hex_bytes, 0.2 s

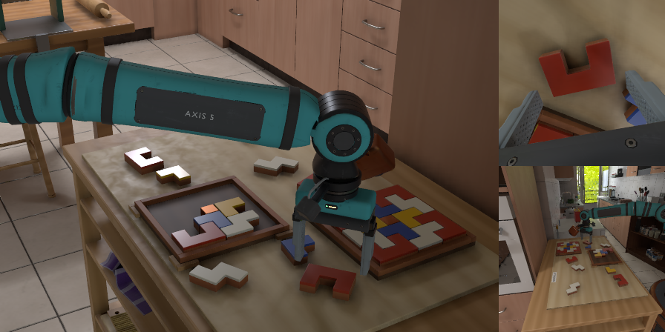R 125 651 923, 0 100 0, -94 0 35, 93. Camera 704, 0 47 88, 100 0 0

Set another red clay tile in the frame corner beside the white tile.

800808880800800800288
